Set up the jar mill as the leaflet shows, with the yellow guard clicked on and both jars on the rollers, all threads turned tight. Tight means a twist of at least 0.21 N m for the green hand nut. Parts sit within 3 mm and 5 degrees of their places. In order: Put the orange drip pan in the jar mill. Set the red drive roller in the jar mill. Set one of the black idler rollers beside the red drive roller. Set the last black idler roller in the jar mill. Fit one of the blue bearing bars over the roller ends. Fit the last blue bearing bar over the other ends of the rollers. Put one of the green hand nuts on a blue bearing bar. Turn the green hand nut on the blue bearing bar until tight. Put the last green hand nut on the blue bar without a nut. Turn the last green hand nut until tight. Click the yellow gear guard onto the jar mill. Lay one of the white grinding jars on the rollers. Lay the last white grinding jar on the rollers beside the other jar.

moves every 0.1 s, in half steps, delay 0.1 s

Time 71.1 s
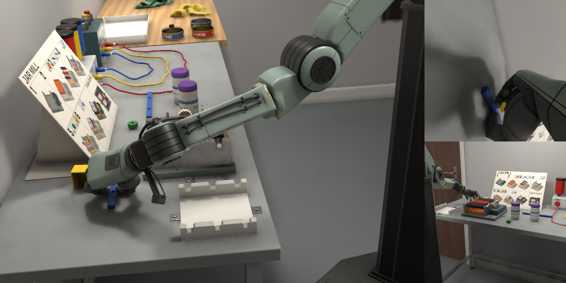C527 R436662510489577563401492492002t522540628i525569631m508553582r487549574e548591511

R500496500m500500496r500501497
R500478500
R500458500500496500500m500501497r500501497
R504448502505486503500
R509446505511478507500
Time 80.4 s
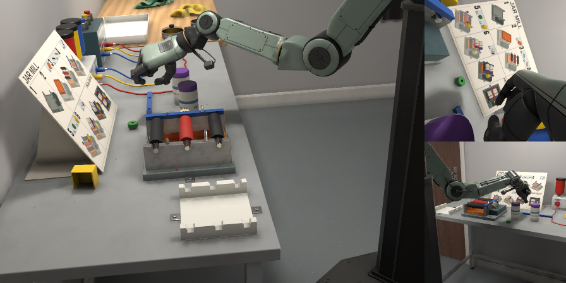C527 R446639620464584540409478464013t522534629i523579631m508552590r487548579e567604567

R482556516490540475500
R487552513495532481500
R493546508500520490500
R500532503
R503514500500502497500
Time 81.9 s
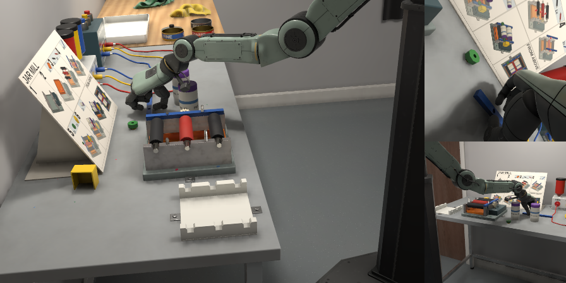C527 R442662628490590542401492492013t522534629i523579631m508552590r487548579e553593571

hold
hold
Rt500502500i500498500
Rt500504500i500495500
Rt500504500
Ri501495500
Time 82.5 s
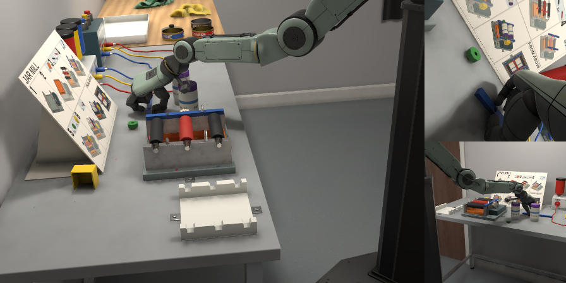C527 R442663628490590542401492492009t522536629i523576631m508552590r487548579e552592571

Rt500502500i501495500
Ri501495500
Rt500502500i500495500
Rt500501499i500497498m500500499
Rt501508496i501492495m500500497r500501497
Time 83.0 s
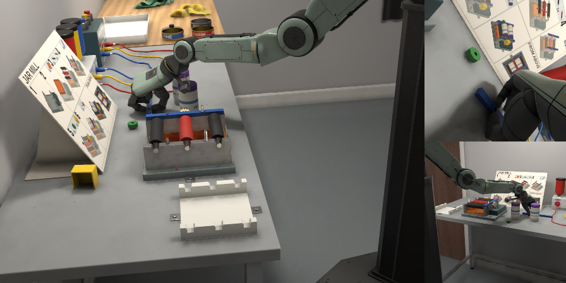C527 R442663628490590542401492492004t522539629i524570631m508552590r487548579e552592571

Rt502514493i503487492m500499496r500500496
Rt502515493i503486492m500500496
Rt501512495i502488494m500500496r500500497
Rt501507497i501492497m500500496r500500497
Rm500500496r500500497
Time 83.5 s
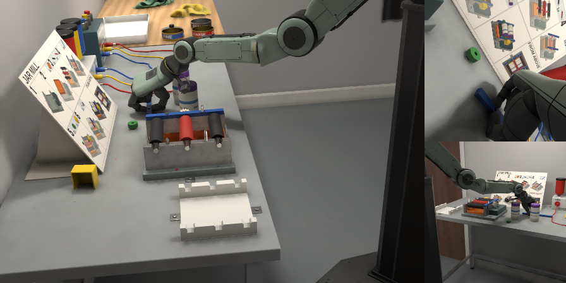C527 R442663628490590542401492492002t522540628i524570630m508552584r487548574e552592571

Rm500500496r500501497
R500496500t501507497m500500496r500501497
R499476498
R500454497501496502500m500501497r500501497
R505438491508490504500
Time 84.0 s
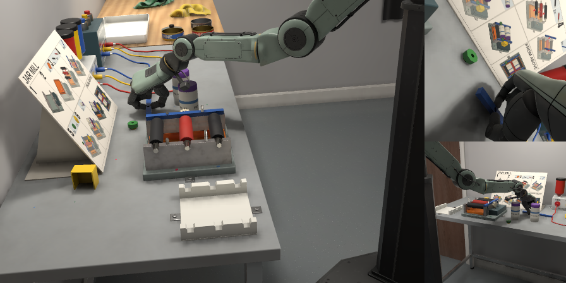C527 R442659628489590542401492492002t522539628i525569631m508552578r487549570e552593571

R509432485518484506500t501508497i501492496m500502498r500501498
R513434474526478507500t501510496i501490495r500502499
R517438464532476508500t501512495i501488494
R524442450535474506500t502514493i502487492
R532444437534472501500t502515492i503485491
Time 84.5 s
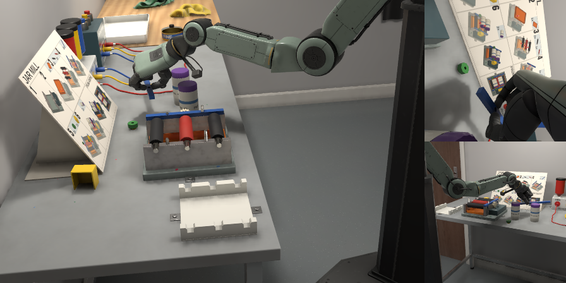C527 R445641622474578557405490471003t522540628i524569631m508554576r487552567e563603564

R538448422532472498500t502516492i503484491
R542454408527472492500
R548464399521470488500
R549472398514470486500
R550480395510470484500
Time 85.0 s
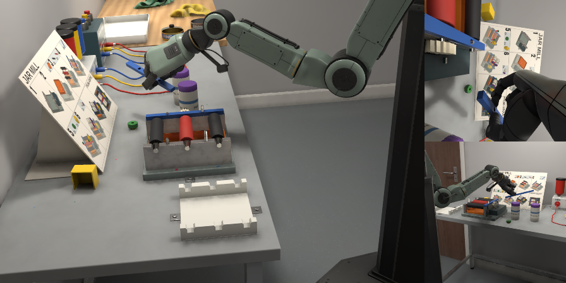C527 R456628598460564566417505445002t522540629i532568631m508554576r487552567e577612552

R550488395506468482500t504516491i496486490
R550494395502464480500
R550496395498462481500
R549500398494460479500
R547504402487458477500
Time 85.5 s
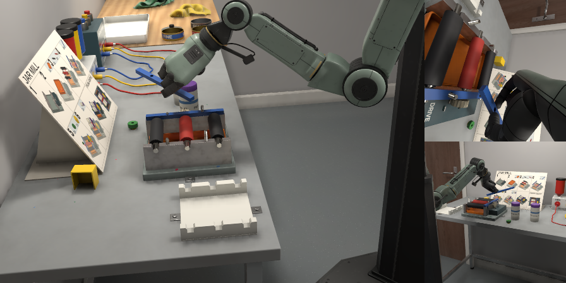C527 R470625569451569553441519421003t523539629i524569631m508554576r487552567e586616545

R544506410481458476500
R537508420477458477500
R532510431474460480500
R529510439473460478500
R527510443470460478500
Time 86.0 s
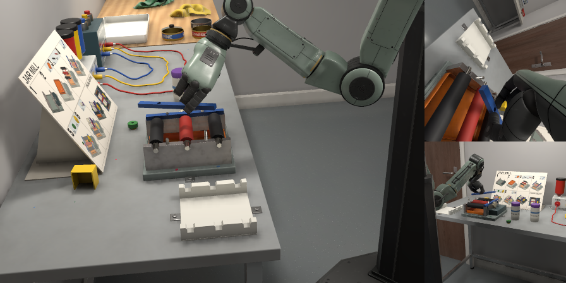C527 R481628545451585520479510403003t524539629i525569631m508554576r487552567e584616545

R524514446471462479500
R522516450476468483500
R519518457486480488500
R514516469493490495500
R508510484
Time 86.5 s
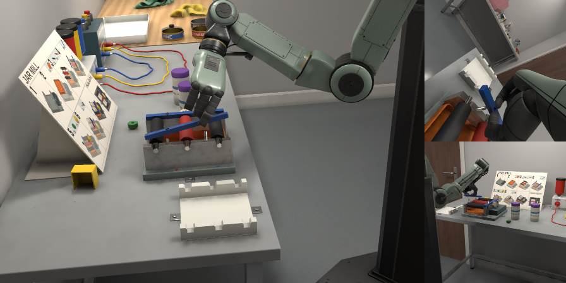C527 R488632530462592491507493400003t524539629i525569631m508554576r487552567e579614547

hold
hold
R497500500501496507500
R497500500503492513500
R500502500503494513500
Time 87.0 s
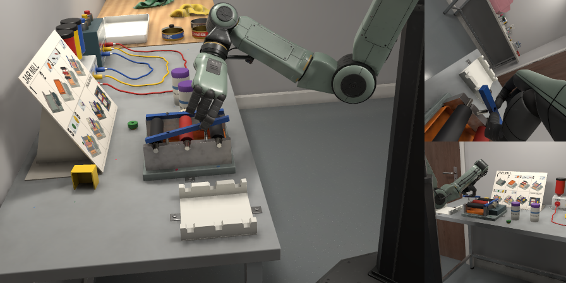C527 R488633529459591489510493401003t524539629i525569631m508554576r487552567e580614546

R500502500504496512500
R498500501503496508500
hold
hold
hold
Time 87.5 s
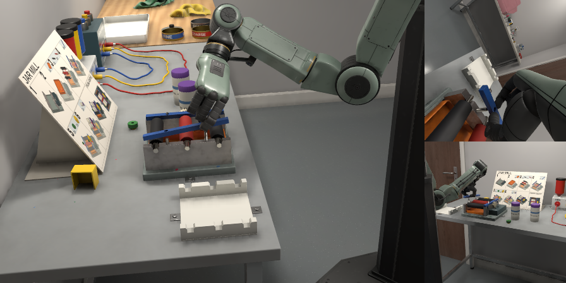C527 R487633529453588490514496401003t524539629i525569631m508554576r487552567e582615546

R500504497504500502500
R500510497505500503500
R503512498504500502500
R504508499
R501504502
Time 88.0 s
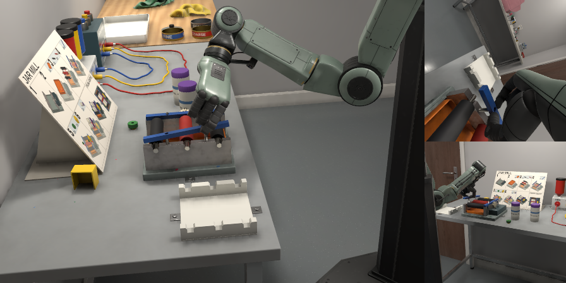C527 R488635529452588492514499401003t524539629i525569631m508554576r487552567e583615545

R498504504
hold
R497502500
R498502497
R499502496
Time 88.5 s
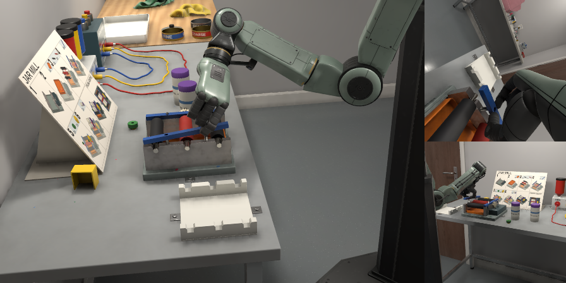C527 R487636529452588492514499401003t524539629i525569631m508554576r487552567e583615545

R502502496
R503502498
R504502499
R504502502
R503502500500500503500t501517491i503485491
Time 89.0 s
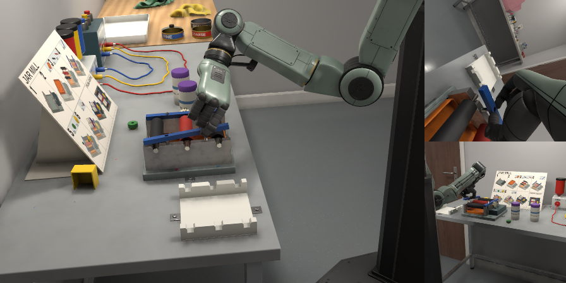C527 R487636529452588493514499401003t524539629i525569631m508554576r487552567e584615545

R502502499
R500500500500500503500
R500500500
hold
hold
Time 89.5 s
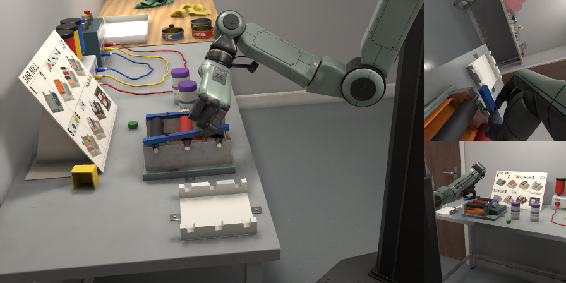C527 R487637529451587492514499401003t523539629i524569631m508554576r487552567e585616545

R502506499501500504500
R503512500502500509500
R503516500500500510500
R503514500499500508500
R502514499499500508500
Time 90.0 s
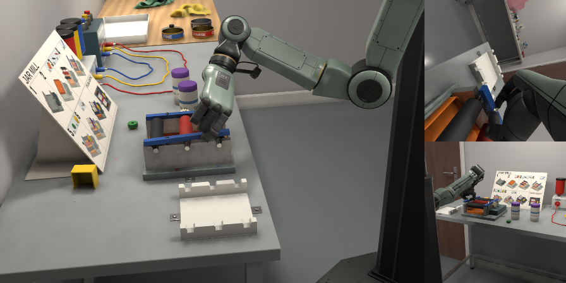C527 R488639529446584493514500401003t523539629i525569631m508554576r487552567e588617544

R502514499
R500508500500500503500
hold
R500502500
hold
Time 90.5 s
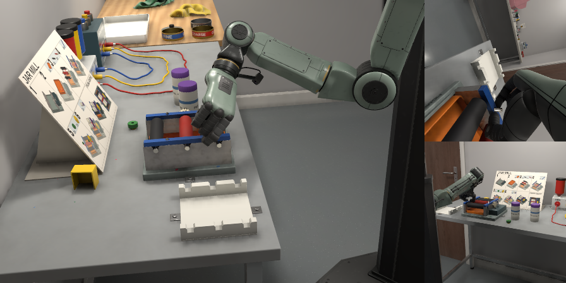C527 R488641529443582493514501401003t523539628i524569631m508554576r487552567e591618543

Rt500513494i502488494
R500500500t500504498i501496498
Rt500499500i501500500
Ri500501500
R500502500t501499500
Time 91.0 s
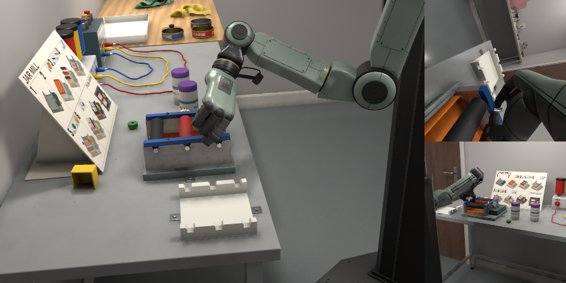C527 R488641529443582493514501401005t523538628i525570631m508554576r487552567e591618543

Rt500499500i499501500
Rt501497500i500503499
Rt500492501i499509499m500499504r500498503
Rt500494500m500498508r500497507
Rt499499500i499505500m500498509r500497508
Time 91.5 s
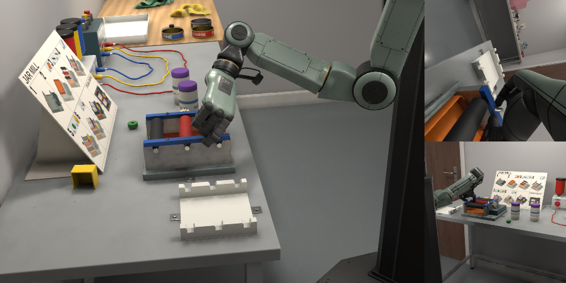C527 R488642529443582492514500401014t523532629i524576630m508553578r487551569e591618543

R500496500t499503500i500501500m500500507r500499507
R504480502500502500500m500500506r500500505
R508464507497506500500
R509460518494516499500r500500502
R509462531493526498500
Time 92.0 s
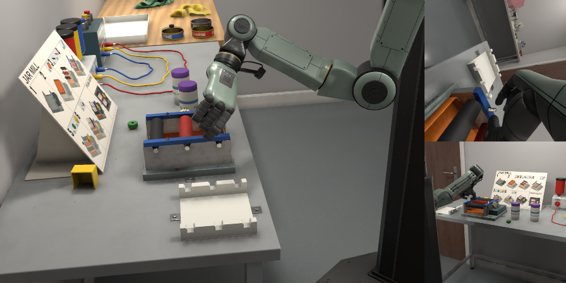C527 R489636530443582493510499401013t522534629i523579630m508552589r487549579e592618544

R508466537492530496500
R507468535491530495500
R505474529492526496500
R503480523493520498500
R503488513497512500500
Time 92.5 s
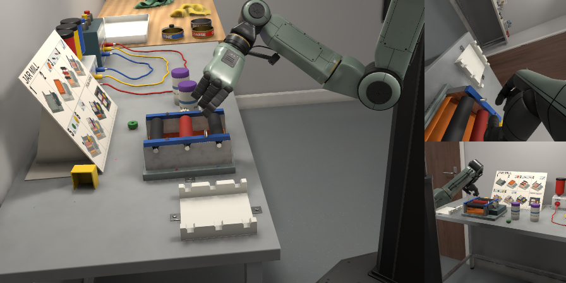C527 R491628540445583502484491402012t522534629i523579630m508552589r487549579e595618544

hold
hold
hold
Rt500499501i499501502m500500501
Rt501493509i499510512m499502514r500498506
Rt500476519i500528520m498514539r499501529
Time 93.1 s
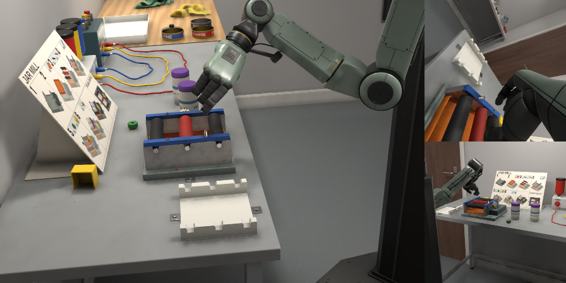C527 R491627541445583503480491402014t522533630i523580632m508552590r487549580e596618544

Rt501462517i502535515m497549554r497533559
Rt498463508i505529505m498563543r497566557
Rt497477500i504514500m499550518r499565532
Ri503508499m500529503r500544506
Ri501504499m500514500r500521498
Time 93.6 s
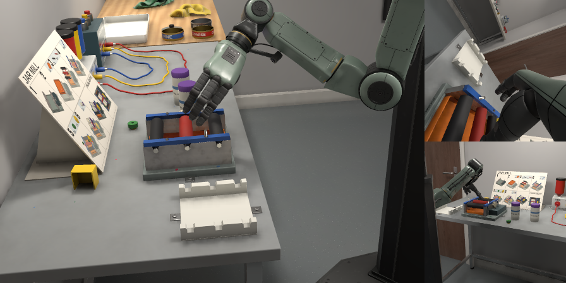C527 R491627541445583503480491402112t520488648i527622650m505616650r484611647e596618544

hold
R500496510t500503501i500496501m500492500r500496499
R502486529503502500500t500506501i500492501m500488500r500490500
R506476546511508501500t500509501i500490500m500489500r500488500
R508466562525516503500t499510500i500494498m500492499r500490500
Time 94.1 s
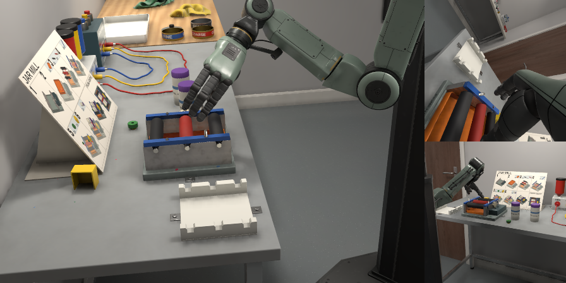C527 R491625545445583505479492402104t520492649i527615652m505615650r484617646e595618545

R508466562531528507500t499510500i500497498m500492500r500490500
R506472549526540507500t500510500i500496499m500490500r500490500
R504478538520548510500t500511500i500493500m500489500r500489500
R503484533516550513500t500511500i500490500m500489500r500489500
R503484536509548518500t500510500i500490500m500489500r500489500
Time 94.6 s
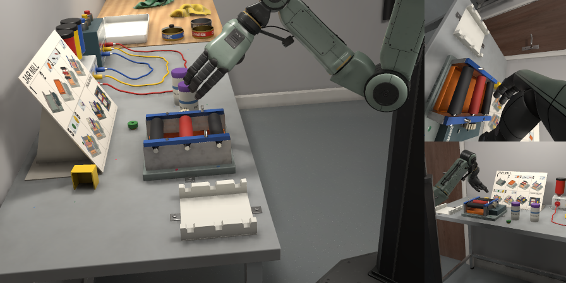C527 R493617561448575542447511416075t519509649i527606650m505600650r484600645e599619543

R504484540505546522500t500510500i500490500m500490500r500490500
R505484545500546523500t500510500i500489500m500495500r500495500
R504484550494546525500t500509500i500489500m500495500r500496500
R505488555491544527500t500504500i500497500
R505490558488544527500t500499500i500499500m500499500
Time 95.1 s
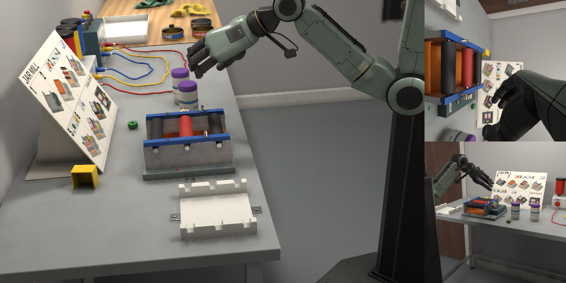C527 R494612574458566562415496447046t519524649i527589650m505588650r484588646e610620539

R505496558487542528500t500501500i500498500m500499500
R506502559485542530500t500506499i500496500m500498500
R506508559484542528500t501517497i500491499m500495499
R503514556485540527500t500502500i500499500m500499500
R502522552483538526500t500495501m500502500
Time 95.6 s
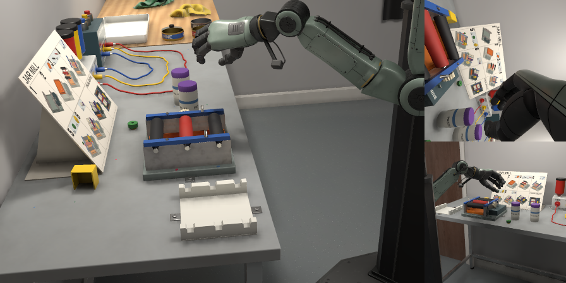C527 R496612591467566567407467487031t520533647i527583650m505584649r484587646e617620537

R503528546480538523500
R502534542475536520500
R503538536471536518500t500499500
R502538532467536513500
R499534524463534508500
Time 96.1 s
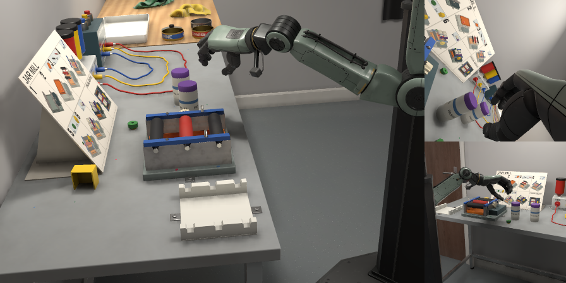C527 R498621603476576560417452529042t519526649i527586650m505587650r484587646e616620537

R498532520460532504500
R499530518459530499500
R498528517458528498500
R500528516458528495500
R498538514457524491500
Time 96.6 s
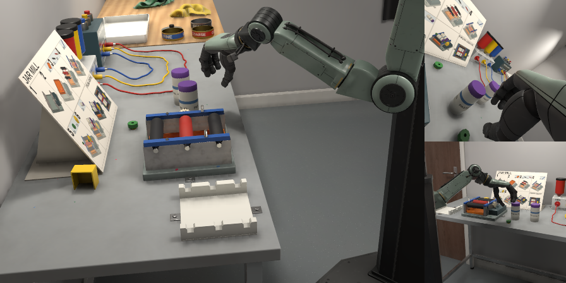C527 R498631607489594531432470567042t519526649i527586650m505587650r484587646e603619542

R498556517456518486500
R498560514463510488500
R499550508477504493500
R501534504490500497500
R501516502497500500500
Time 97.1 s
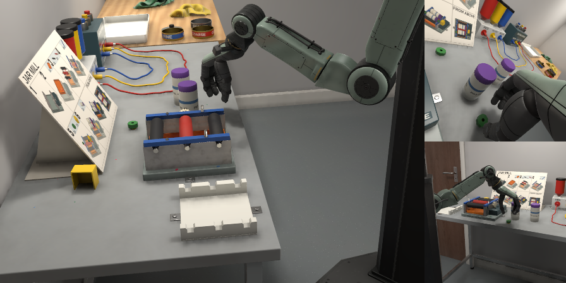C527 R498645609500600500440500580042t519526649i527586650m505587650r484587646e591617550

R502506499
R499502498
R500506500
R500512500
R500514500
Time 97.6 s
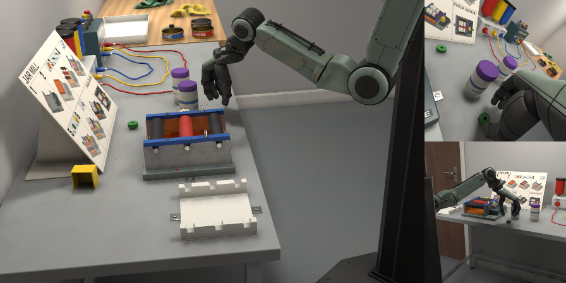C527 R498647609500600500440500580042t519526649i527586650m505587650r484587646e592617550

hold
hold
hold
R500514500
R500528500
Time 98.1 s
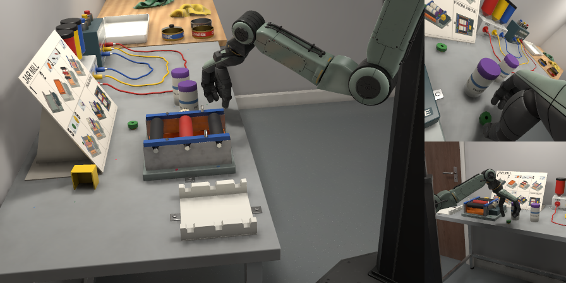C527 R498649609500600500440500580042t519526649i527586650m505587650r484587646e592617549

R498534501
R498534501
R500528500
R502520499
R502510499502500499500
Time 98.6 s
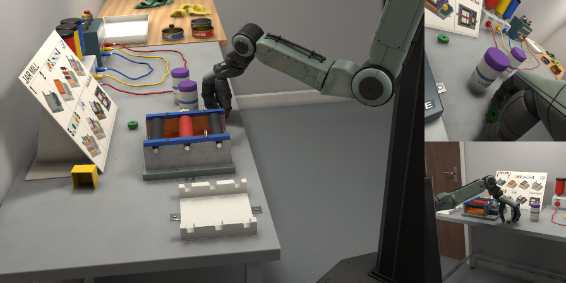C527 R498658609500600500440500580042t519526649i527586650m505587650r484587646e594618549

hold
hold
Rt500502500i500498500m500499500r500498500
R500498500t500506500i500495500m500495500r500495500
Rt500509500i500492500m500492500r500491500
R500500500t500510500i500490500m500490500r500490500
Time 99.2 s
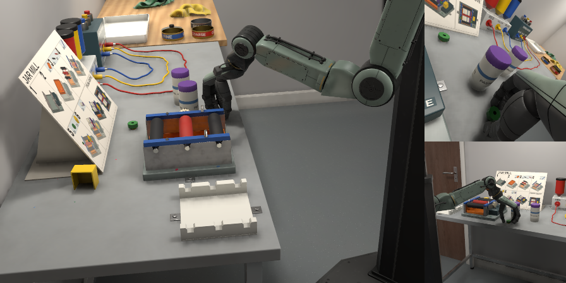C527 R498658609501600500440500580035t520529649i527583650m505584650r484584646e594618548

R500502500t500510500m500489500
Rt500499500i501500500m500495500r500495500
Rt500504499i500496499m500499500r500495500
Rt501515495i500490497m500498498
Rt502520494i499488497m500496498
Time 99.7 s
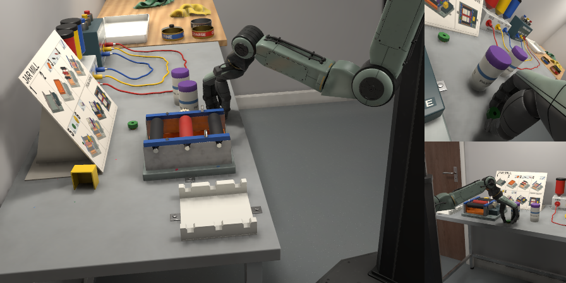C527 R498658609501600500440500580023t519534649i527577650m505576650r484572646e594618548

hold
R500496500i499487497m501494498r500499500
R500478500t502518495i500487496
R499456498500500503500i500486496
R499440496499500508500t503519494
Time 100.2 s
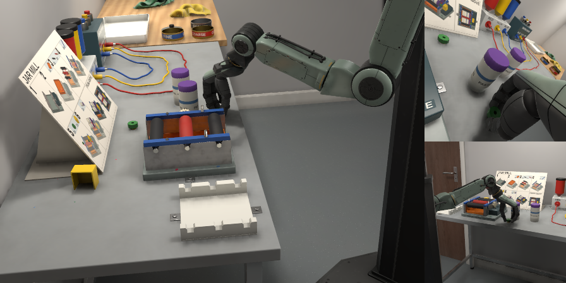C527 R498655609500600500440500580021t519537648i528576650m505576650r484570646e594618548

R504430492498498517500t503520494
R505424481493496531500t503521493i499486495m500493497
R507426469492492542500t504524493i499484495m500492497
R504436463496480544500t504524492
R503448459498470540500
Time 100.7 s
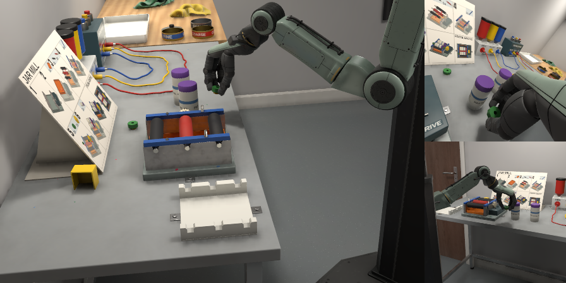C527 R497636604474597496437487577020t519537648i528576650m505576650r484570646e600619546

R502458450500464536500i498484494
R500464442503460533500
R498468433508456529500
R496470424511454524500
R493478417512452516500
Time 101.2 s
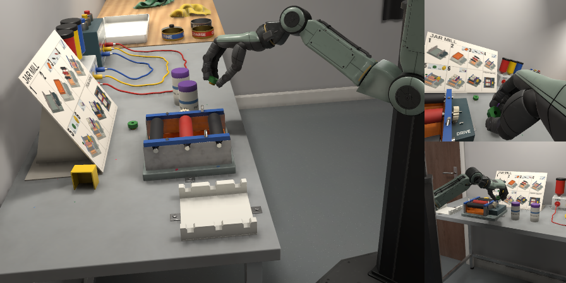C527 R496624587450585485421462548020t519537648i527577650m505576650r484570646e614620538

R492486412513452510500
R489492412515452503500
R489496412519452495500
R489500415521452488500
R488504420522454483500
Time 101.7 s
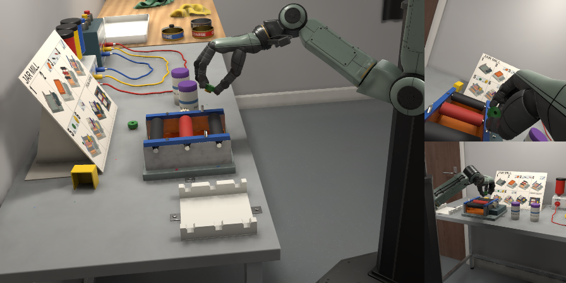C527 R494621563456587478410456503020t519537648i527577650m505576650r484570646e614620538

R488506426521458478500
R487506429523462474500
R488510426525466470500
R487514421525472467500
R489518427522484473500
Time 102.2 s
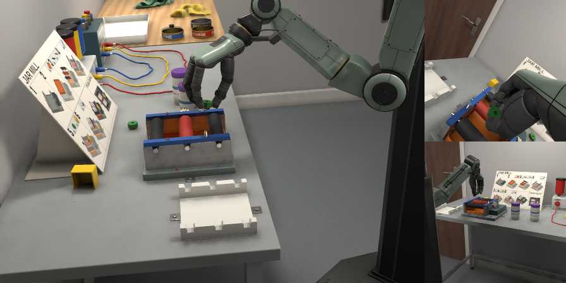C527 R493624543485598488409482463020t519537648i527577650m505576650r484570646e598619543

R492518438517496479500
R498512461509500488500
R499504483502500496500
R499502496
R499502498
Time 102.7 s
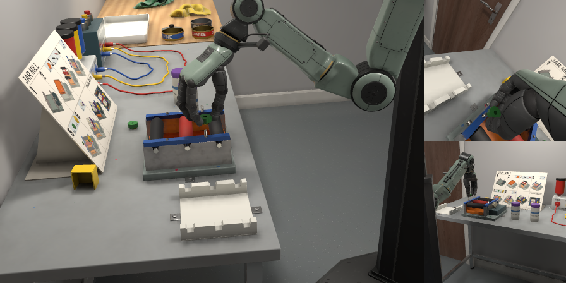C527 R492627532500600499409499458020t519537648i527577650m505576650r484570646e589617541

R500502497
R501502494
R500504490
R500508487
hold
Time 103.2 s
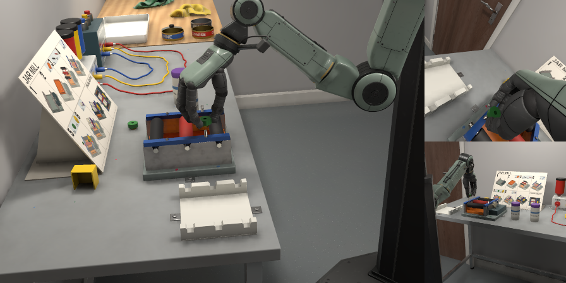C527 R492628530499600498409499458020t519537648i527577650m505576650r484570646e589617541

R499502498
hold
R500500500
hold
R503504500502500503500
R504508502502500506500
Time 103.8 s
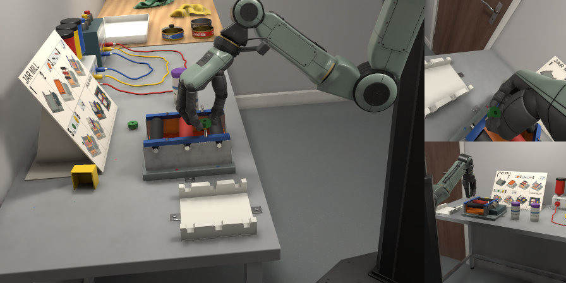C527 R491629529499600499409498458020t519537648i527577650m505576650r484570646e590617540

R504508502
R504506502
R501504502
R497502502
R494502499
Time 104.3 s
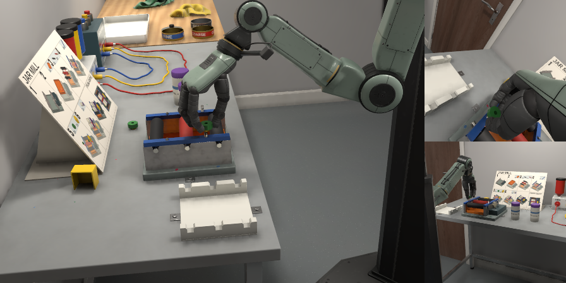C527 R492631530497600499409497458020t519537648i527577650m505576650r484570646e593618540

hold
R499502496
hold
R503500498
R504500499
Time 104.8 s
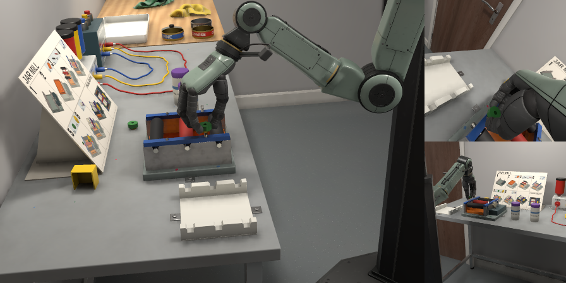C527 R492631529497600499409497458020t519537648i527577650m505576650r484570646e593618540

R503502500
R502502503t504523493i500483495m501491497
R501504502500506500500
R500508500501516502500
R499508498500526500500
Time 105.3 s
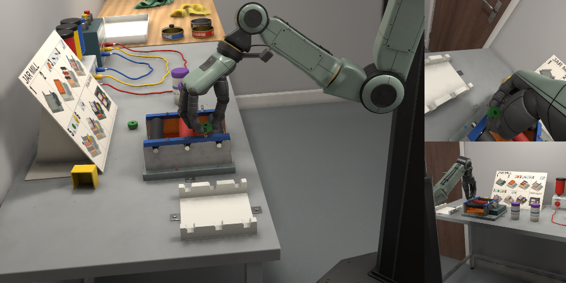C527 R492632530496600499408496461020t520537648i528576650m505576650r484570646e594618540

R499504498500532500500
R499504498500534500500
R500504497501534502500
R502504499501532502500
R502502499500526500500
